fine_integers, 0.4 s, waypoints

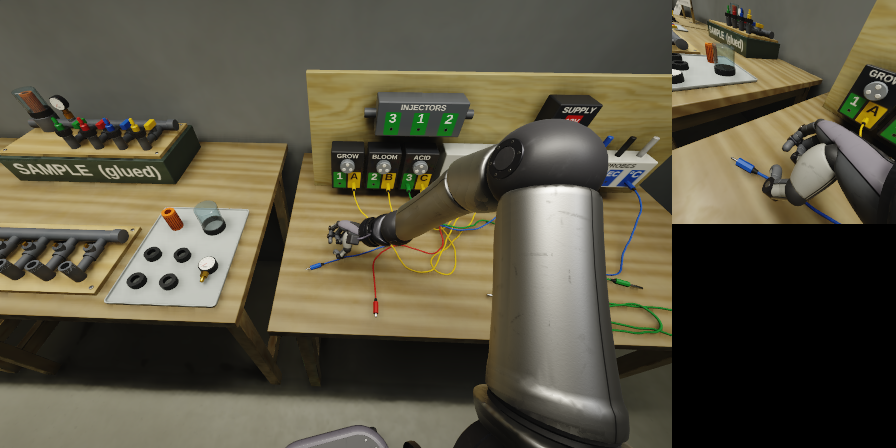R 528 -91 59, -9 55 -83, 99 15 0, 13, tips 14 21 90, 14 58 92, 5 37 62, -8 34 55. Base. Head -12 48. Camera 129 -18 602, 65 -14 -74, -21 -98 0
52828,-9127,5876,-17259,-20036,-5197,1333,1429,2130,9040,1429,5761,9209,519,3687,6220,-827,3382,5510,0,0,0,-2086,8361

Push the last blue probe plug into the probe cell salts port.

52071,-4945,767,-17244,-19991,-5340,1376,1434,2134,9040,1472,5766,9204,520,3658,6201,-825,3383,5500,0,-7,2,-2079,8360
